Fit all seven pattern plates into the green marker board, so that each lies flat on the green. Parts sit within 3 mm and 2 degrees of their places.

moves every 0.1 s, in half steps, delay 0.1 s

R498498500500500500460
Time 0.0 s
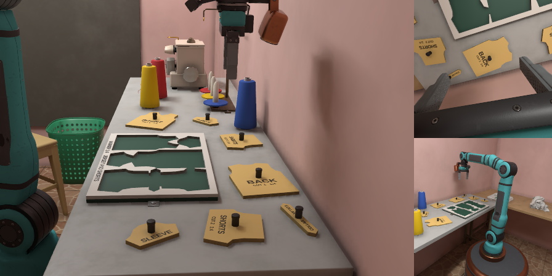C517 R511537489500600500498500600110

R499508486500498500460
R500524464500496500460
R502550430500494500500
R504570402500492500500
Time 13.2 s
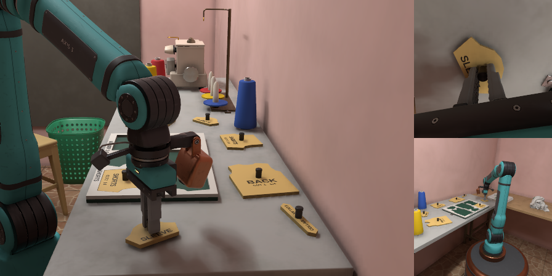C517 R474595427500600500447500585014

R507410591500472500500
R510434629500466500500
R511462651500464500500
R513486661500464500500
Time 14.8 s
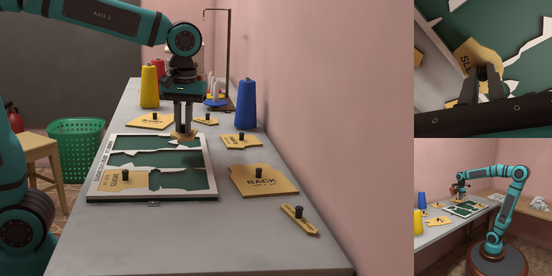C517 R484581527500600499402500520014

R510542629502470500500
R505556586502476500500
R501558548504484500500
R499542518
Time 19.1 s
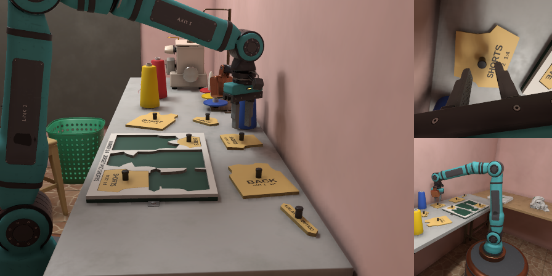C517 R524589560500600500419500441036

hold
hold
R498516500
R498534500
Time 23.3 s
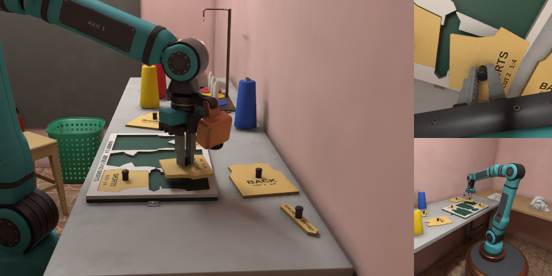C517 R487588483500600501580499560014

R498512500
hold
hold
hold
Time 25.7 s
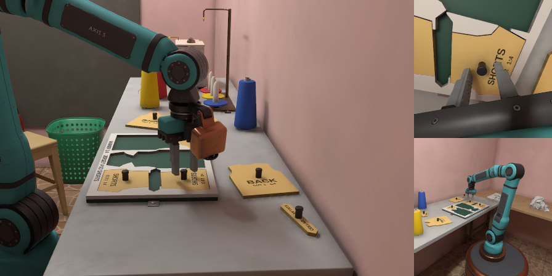C517 R487590482500600500586500552035

R607446524500534500500
R630474530500538500500
R640492532500538500500
R640500534500538500500
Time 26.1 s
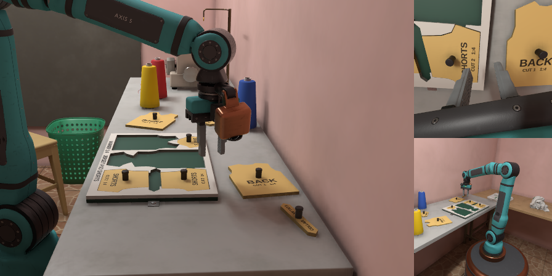C517 R505582486500600500594500535035

R630508532500534500500
R611520527500530498500
R573534516500522498500
R537542510500514498500
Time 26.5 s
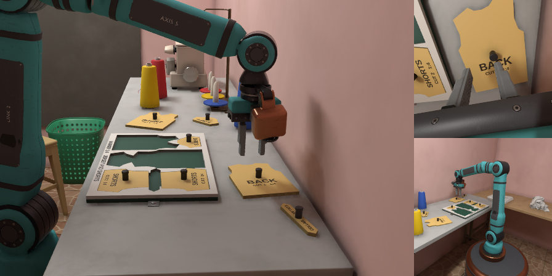C517 R527584491500600500599500515035

R510532505
hold
hold
hold
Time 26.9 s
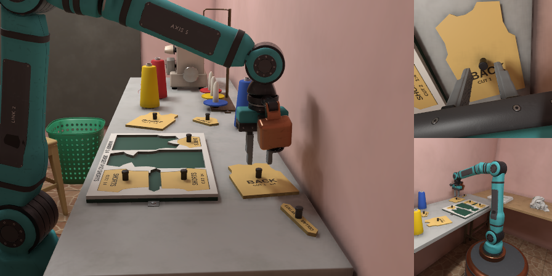C517 R530589492500600500599500511035

R500516500
R500534500
R500546500
R498542500
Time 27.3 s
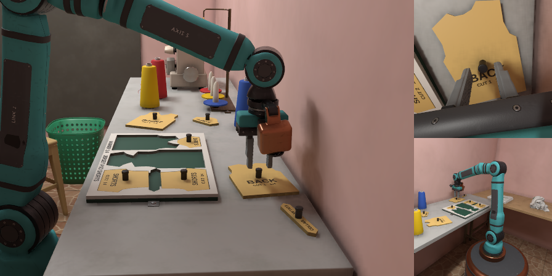C517 R530593492500600500599500511035

R498524500
hold
R498500502
R498498502500500500464
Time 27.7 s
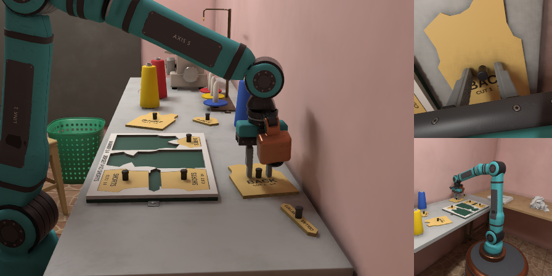C517 R530597492500600500599500511035

hold
R498498500
hold
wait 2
R498468500
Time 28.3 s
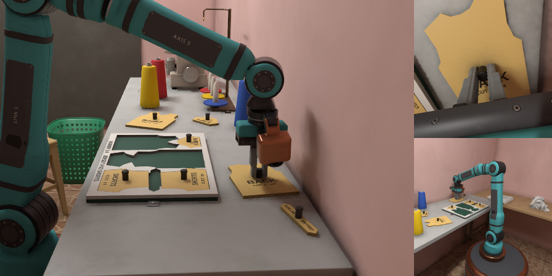C517 R530598492500600500599500511015

R492436504500492500500
R465408514500468500500
R430406528500438500500
R391432542500416500500
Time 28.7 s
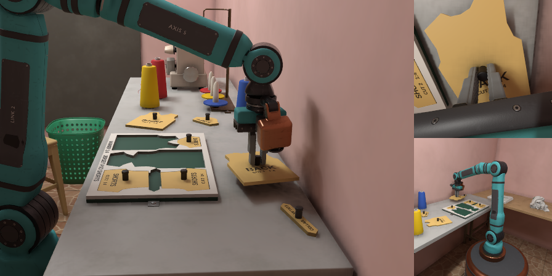C517 R527588493500600500598500521015

R369462552500408500500
R356486558500408500500
R354496560500408500500
R354498558502408500500
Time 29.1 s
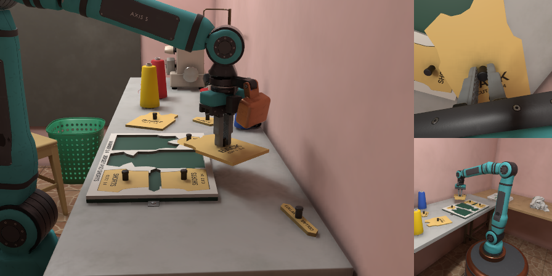C517 R505581501500600499573500568015

R356504556502408500500
R371520550502414500500
R389540544500422500500
R426554530500440500500
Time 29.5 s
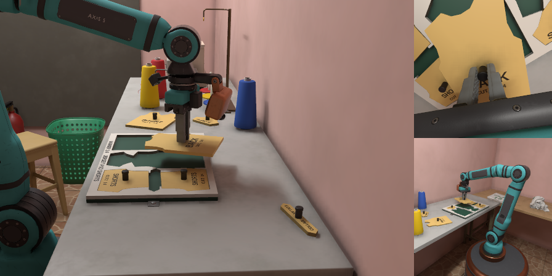C517 R482583511501600500528500596015

R459554518500458500500
R484536507500478500500
R494518502500490500500
hold
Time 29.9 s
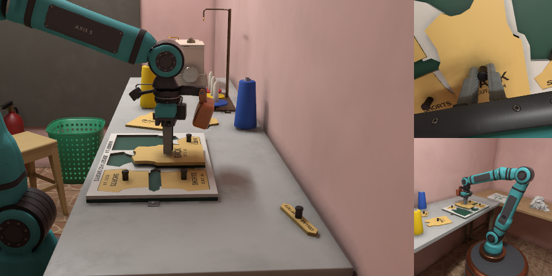C517 R475592514500600500503500600015

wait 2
R500498500
R500502502
R500506502
R500508502
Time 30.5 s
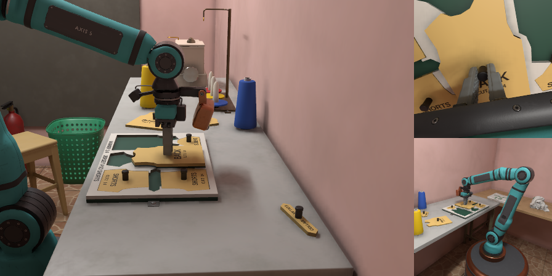C517 R475593514501600500503500600015

R500510500
R498512500
hold
hold
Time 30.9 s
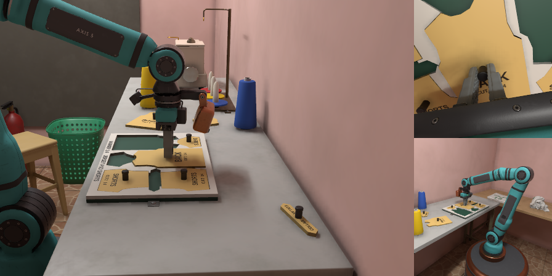C517 R475595514501600500503500600015

hold
R500498500500500500521
hold
hold
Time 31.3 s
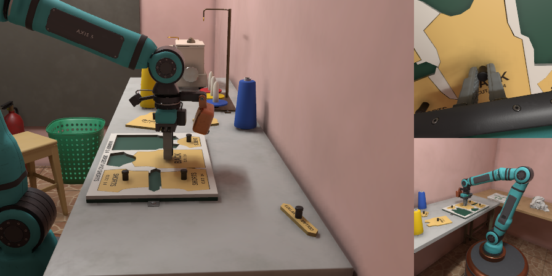C517 R475595514501600500503500600025

hold
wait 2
R498468500
R496438508
R487424547500502500500
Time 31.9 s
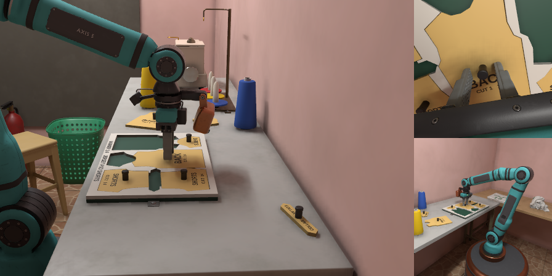C517 R475593514500600500503500600036

R478438595500504500500
R470464634500506502500
R467482648
R465494654502506500500
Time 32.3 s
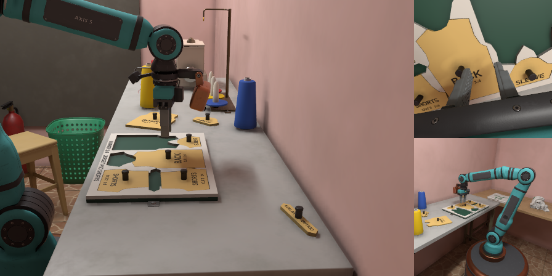C517 R472583530500600499505501600036

R465500656
R465500658502506500500
R465500660502506500500
R464500662502506502500
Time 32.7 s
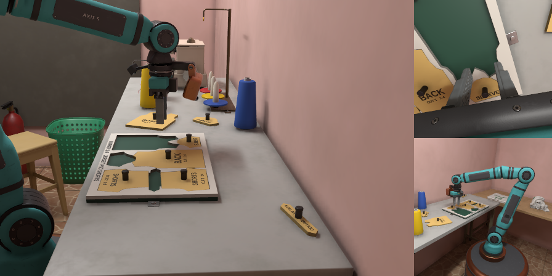C517 R466583556501600499508501600036

R464498664502506500500
R464500664502506500500
R464500664504506500500
R465506656504506502500
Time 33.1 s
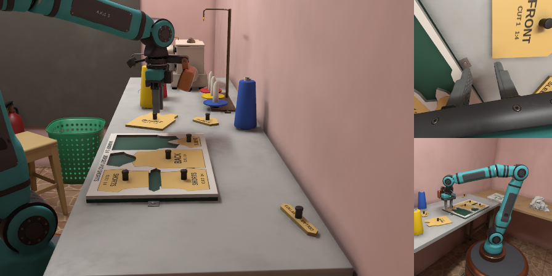C517 R460583584501600499512501599036

R467512644
R475526613502504500500
R483536577
R490532539502502500500
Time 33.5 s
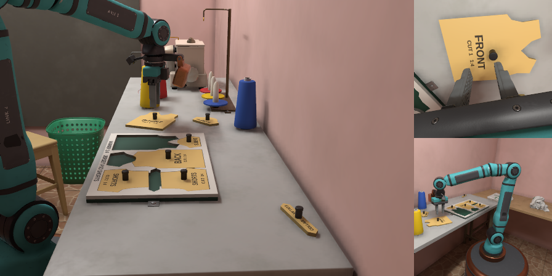C517 R456586607500600499514501599036

R495518516
hold
hold
R498516500
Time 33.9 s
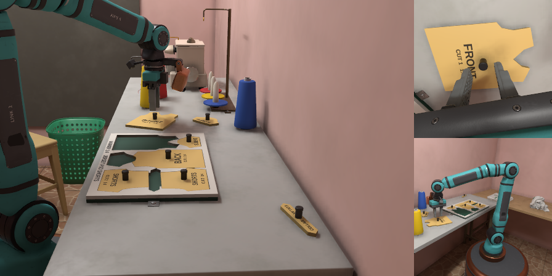C517 R455589611500600500515500599036

R498534500
R498546498
R498540498
R498526498
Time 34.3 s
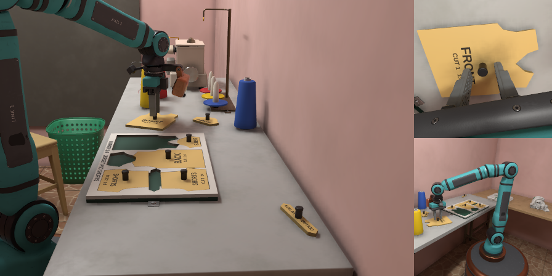C517 R455595611500600500515500599036

hold
hold
R500498498500502500464
hold
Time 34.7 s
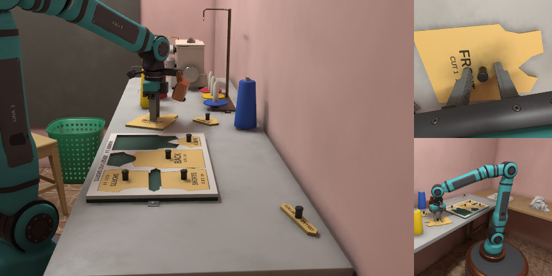C517 R455598611500600500515500599034

hold
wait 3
R498466494500508500500
R499436484500520500500
R499412448500540500500
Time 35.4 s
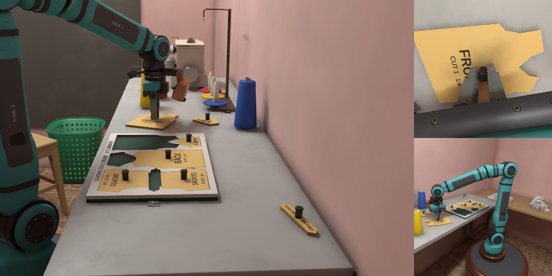C517 R455597611500600500516500599015

R499414408500556500500
R502438368500568500500
R503464348500572500500
R504486338498572500500
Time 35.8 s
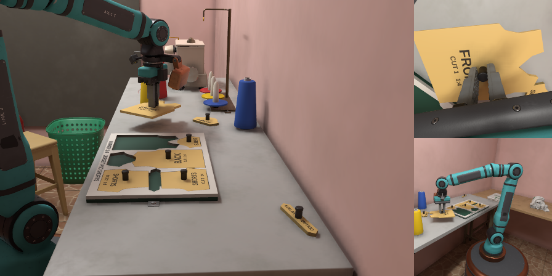C517 R455583598500600501544499590015

R504496336498572500500
R504500336498572500500
R504504338498572500500
R501518350496568500500
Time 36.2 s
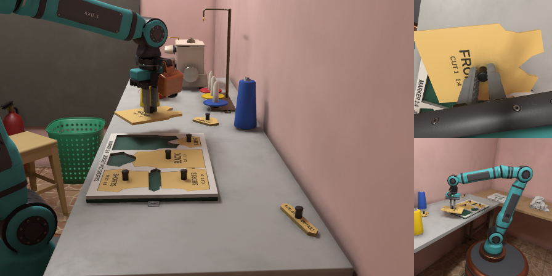C517 R456582571499600501578499563015

R502534370496562500500
R501548410496548500500
R501554450498534500500
R499538480498518500500
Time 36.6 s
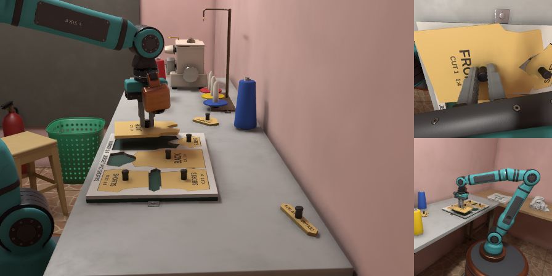C517 R457587548500600501595500530015

R498520494
hold
R498498500
hold
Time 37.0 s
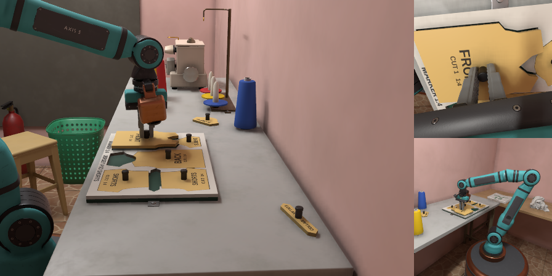C517 R457592545500600500597500522015

hold
R500500500
R500502500
R500506500
R498508502
R498512500
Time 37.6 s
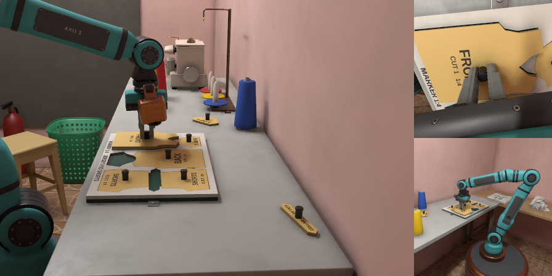C517 R457593546500600500597500523015

R498512500
R498508500
hold
hold
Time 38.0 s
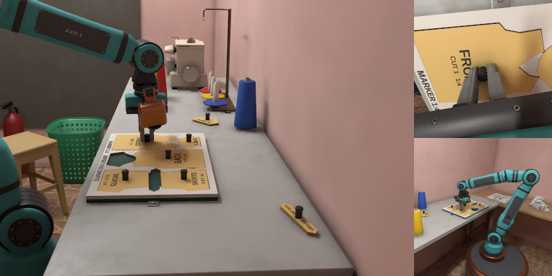C517 R457595546500600500597500523015

hold
R498500500500500500521
hold
hold
hold
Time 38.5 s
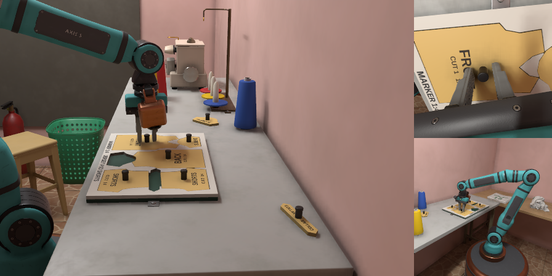C517 R457596546500600500597500522036

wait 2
R498470500
R504444508
R526432542
R549444581
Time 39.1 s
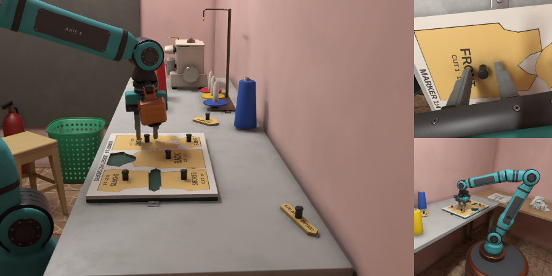C517 R457592546500600500597500522036

R572468612500502500500
R579486627
R581496629
R580498631
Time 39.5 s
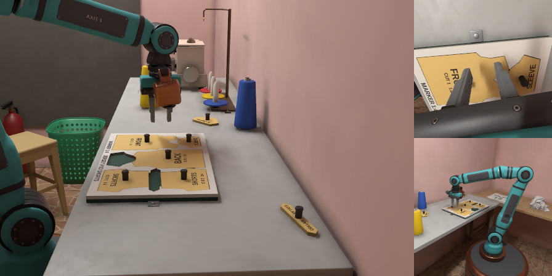C517 R467585562500600500598500522036

R580498631502502500500
R580498631
R580500631
R579500629500502498500
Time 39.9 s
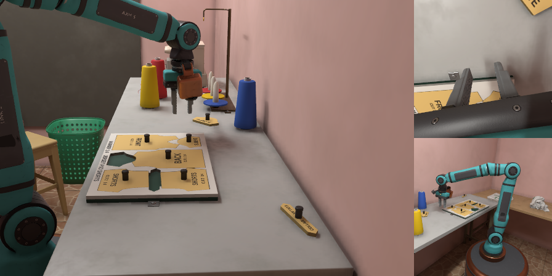C517 R481584584500600500598500521036

R575504619
R566510606
R549520579502502500500
R533526554
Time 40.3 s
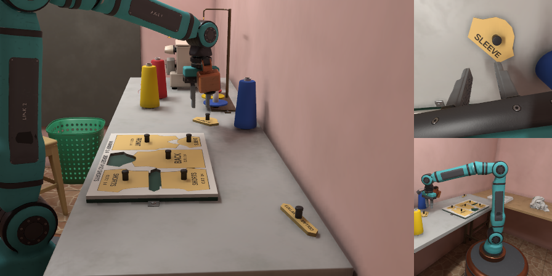C517 R495585605500600499598500520036

R517520525
hold
R500500500
hold
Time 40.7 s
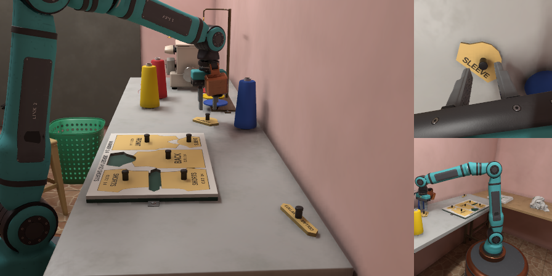C517 R499589612500600500598500519036

hold
R498516498
R498534498
R498546498
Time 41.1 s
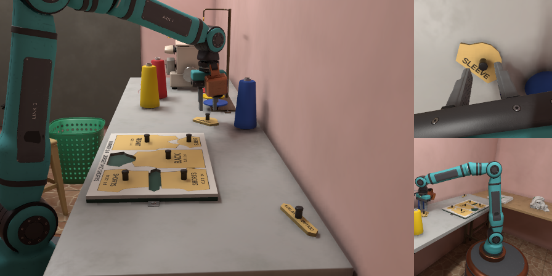C517 R499591612500600500598500519036

R500540500
R498524498
hold
hold
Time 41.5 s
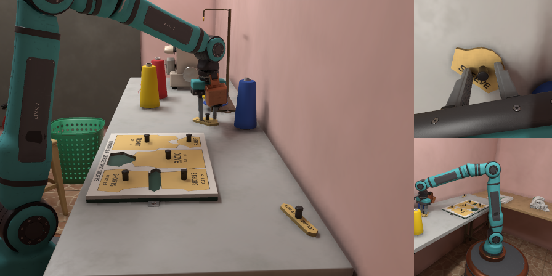C517 R499597612500600500598500519036

R498498498500500500464
hold
hold
hold
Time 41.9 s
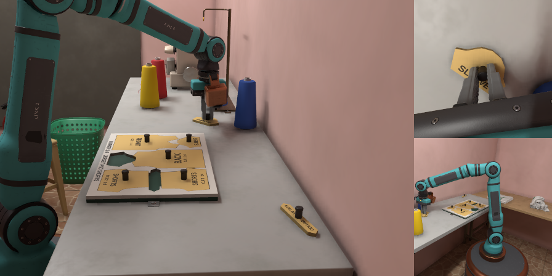C517 R499598612500600500598500519014

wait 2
R496468496500502500500
R493438490500506500500
R478410461500514498500
R460408428500522500500
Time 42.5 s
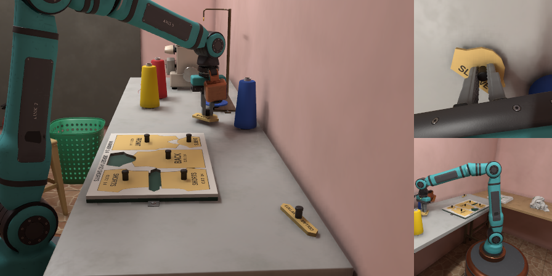C517 R499592612500600500598500517014

R442432392500526500500
R431460374500526500500
R426484365500526500500
R426494361500526500500
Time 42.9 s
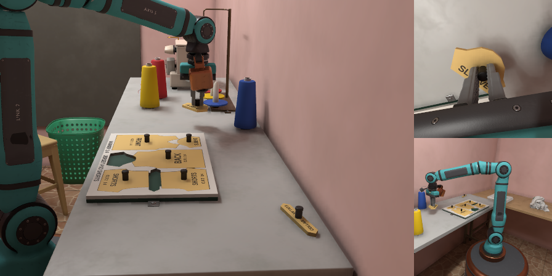C517 R489581594500600500600500503014

R424498361500526500500
R424500359498526500500
R424500359498526500500
R426498359498526502500
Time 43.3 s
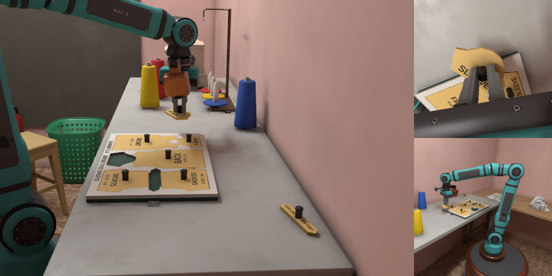C517 R477581570500600501599500487014

R426498361498526502500
R424498361498526500500
R424498361498526500500
R424498361498528500500
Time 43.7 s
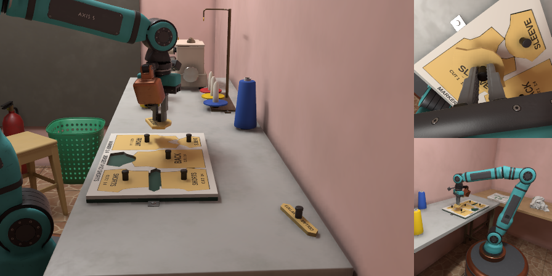C517 R464581547500600501596500472014

R426500363498526500500
R428506368498526500500
R435522380498524500500
R444540397498522502500
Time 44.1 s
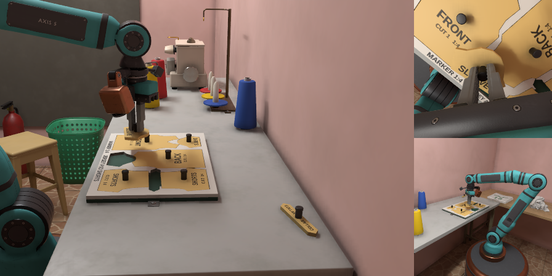C517 R451582524500600501590500457014

R462554428496518502500
R478556459496512502500
R493540484
hold
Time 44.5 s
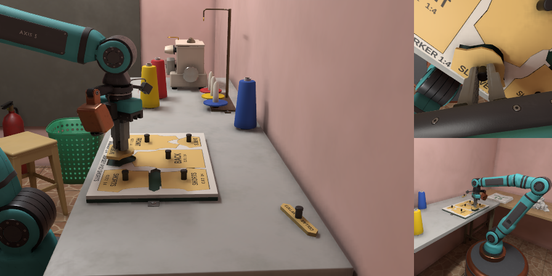C517 R445591512499600500586501448014

hold
R500500500
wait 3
R500500500
R500504500500502498500
R500508500
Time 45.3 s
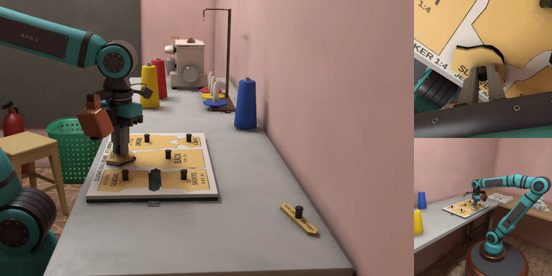C517 R445592512499600500585500448014

R500510500
R500512500
R500512500
hold
